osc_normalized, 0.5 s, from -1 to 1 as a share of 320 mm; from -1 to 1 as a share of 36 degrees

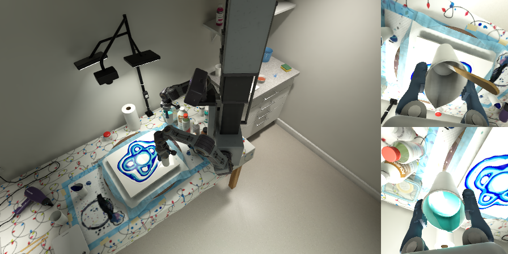R 390 -212 362, 0 0 -100, 21 98 0, 56. L 389 142 361, 0 0 -100, 73 69 0, 53. Base. Camera 183 839 1452, 3 -65 -76, -100 -2 -3

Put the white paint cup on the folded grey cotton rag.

[0.000, 0.000, 0.000, 0.000, 0.000, 0.000, -0.43, 0.001, 0.000, 0.002, 0.000, 0.000, 0.000, -0.37, -0.312, -0.076, -0.102]
